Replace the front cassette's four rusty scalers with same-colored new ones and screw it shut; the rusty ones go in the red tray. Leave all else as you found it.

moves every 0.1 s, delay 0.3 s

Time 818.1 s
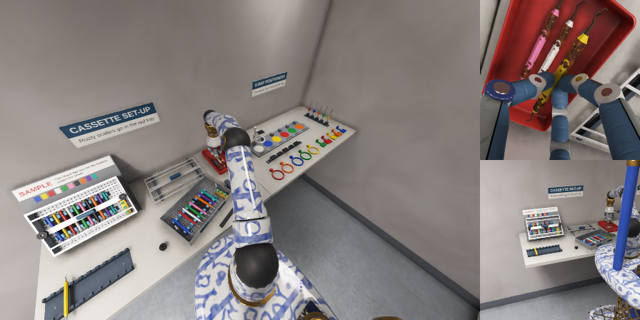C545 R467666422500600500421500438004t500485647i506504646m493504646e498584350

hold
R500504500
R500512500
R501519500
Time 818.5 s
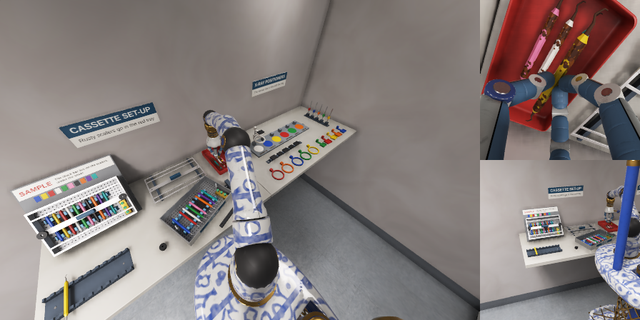C545 R466666422501600500421501438004t500485647i506504646m493504646e498584350

R501521500
R501518500
R500513500
R500508500
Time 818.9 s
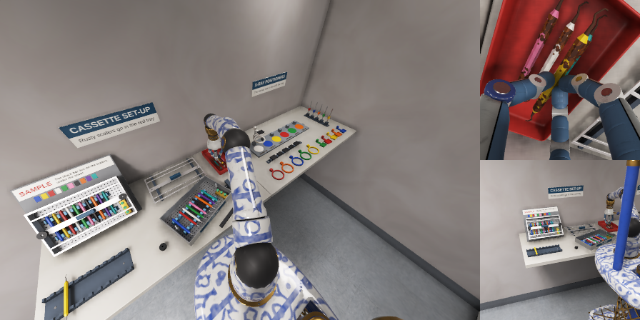C545 R467672422501600500421500438004t500485647i506504646m493504646e498586350

R500506500
R500504500i496497497m505497497
Rt500502499i501500499m500500499
R500500499t500499499i507504500m494504500
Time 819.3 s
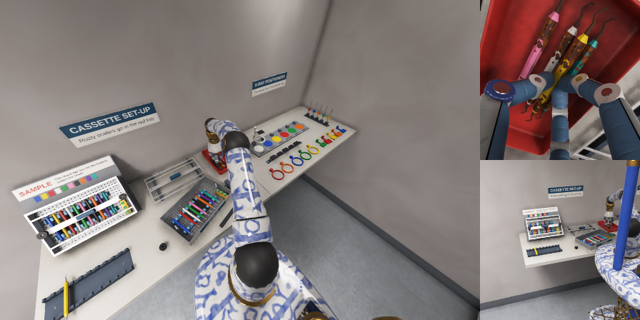C545 R467677422500600500421500438004t500485647i506504646m493504646e498589351

Rt500498500i508504501m492504500
Ri507504501m493504501
hold
hold
